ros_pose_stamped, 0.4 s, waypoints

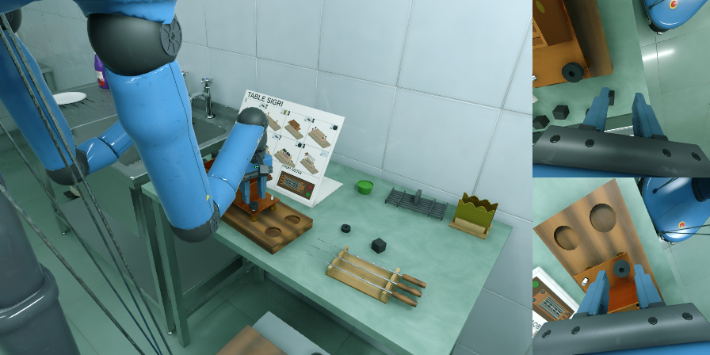R 461 -112 115, 1 2 -100, -90 43 0, 39. L 460 225 109, 4 8 -100, -84 54 1, 36. Base. Camera -246 -651 704, 70 49 -51, 57 -82 0
right_pose: {position: {x: 0.4610, y: -0.1122, z: 0.1150}, orientation: {x: -0.535, y: 0.845, z: 0.004, w: 0.008}}
right_gripper: {position: 0.0390}
left_pose: {position: {x: 0.4595, y: 0.2249, z: 0.1093}, orientation: {x: -0.481, y: 0.876, z: 0.026, w: 0.039}}
left_gripper: {position: 0.0361}
base: {forward: 0.0000, left: 0.0000, turn_left: 0.000}

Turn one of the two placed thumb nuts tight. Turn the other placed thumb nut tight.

right_pose: {position: {x: 0.4604, y: -0.1127, z: 0.1156}, orientation: {x: -0.548, y: 0.836, z: 0.002, w: 0.001}}
left_pose: {position: {x: 0.5128, y: 0.1683, z: 0.1161}, orientation: {x: -0.650, y: 0.760, z: 0.001, w: 0.003}}
left_gripper: {position: 0.0391}
base: {forward: -0.0002, left: 0.0000, turn_left: 0.000}
